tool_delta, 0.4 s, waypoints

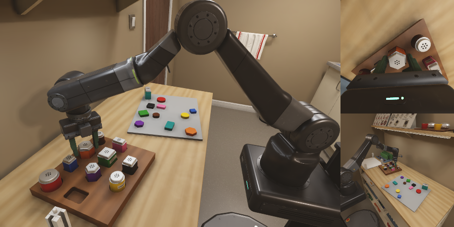R -252 441 493, 0 100 0, 77 0 64, 56. Camera 497, 4 50 87, 100 -8 0

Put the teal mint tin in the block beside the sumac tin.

R502503465500500500500
